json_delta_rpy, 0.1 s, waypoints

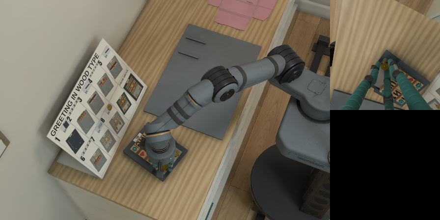R 491 363 36, 0 0 -100, 43 90 0, 29. Base. Camera 142 884 1644, 24 -40 -88, -91 -41 -6

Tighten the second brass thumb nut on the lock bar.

{"arm": {"position": {"x": -0.2, "y": -0.1, "z": 0.0}, "rotation": {"roll": 0.1, "pitch": 0.2, "yaw": -19.3}, "grip": 0.10}}
